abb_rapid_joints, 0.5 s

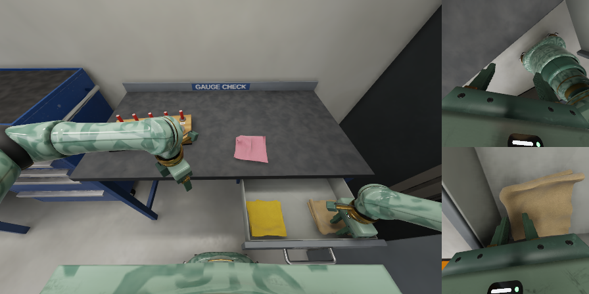R joints 33 83 -74 113 83 -65 -36, 253 -431 731, -14 0 -99, 99 0 -14, 29. L joints 82 39 -90 124 108 -108 69, 372 131 896, 0 0 -100, -77 -64 0, 80. Torso joints 314. Base. Head 0 52. Camera 151 0 1343, 62 0 -79, 0 -100 0
T_ROB_R: MoveAbsJ [32.6,82.8,-73.8,112.5,83.0,-65.2,-36.1], vmax, fine, tool0;
T_ROB_R: g_MoveTo 29.1;
T_ROB_L: MoveAbsJ [81.7,39.0,-90.2,124.0,108.0,-107.6,69.0], vmax, fine, tool0;
T_ROB_L: g_MoveTo 80.3;
Set_torso [314.0];
Set_base [0.0,0.0,0.0];
Set_head [-0.1,51.9];

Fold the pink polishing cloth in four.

T_ROB_R: MoveAbsJ [32.7,89.5,-72.7,119.7,82.7,-63.0,-35.3], vmax, fine, tool0;
